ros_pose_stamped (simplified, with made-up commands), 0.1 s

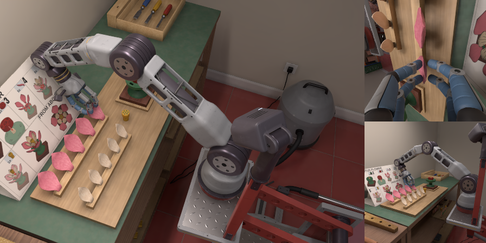R 854 -101 84, -57 3 -82, 82 -4 -57, 9, tips 19 -12 147, 18 13 147, -18 13 147, -18 -13 147. Base. Camera 356 687 1147, 11 -62 -78, -96 -28 9
pose: {position: {x: 0.8541, y: -0.1012, z: 0.0837}, orientation: {x: -0.690, y: -0.659, z: 0.205, w: 0.217}}
gripper: {position: 0.0093}
thumb: {thumb_x: 0.0185, thumb_y: -0.0122, thumb_z: 0.1465}
index: {index_x: 0.0184, index_y: 0.0131, index_z: 0.1469}
middle: {middle_x: -0.0184, middle_y: 0.0129, middle_z: 0.1468}
ring: {ring_x: -0.0184, ring_y: -0.0127, ring_z: 0.1467}
base: {forward: 0.0000, left: 0.0000, turn_left: 0.000}

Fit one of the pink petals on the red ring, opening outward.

pose: {position: {x: 0.8521, y: -0.1014, z: 0.0807}, orientation: {x: -0.690, y: -0.659, z: 0.205, w: 0.217}}
gripper: {position: 0.0000}
thumb: {thumb_x: 0.0185, thumb_y: -0.0072, thumb_z: 0.1465}
index: {index_x: 0.0184, index_y: 0.0071, index_z: 0.1469}
middle: {middle_x: -0.0184, middle_y: 0.0079, middle_z: 0.1468}
ring: {ring_x: -0.0184, ring_y: -0.0077, ring_z: 0.1468}
base: {forward: 0.0000, left: 0.0001, turn_left: 0.000}
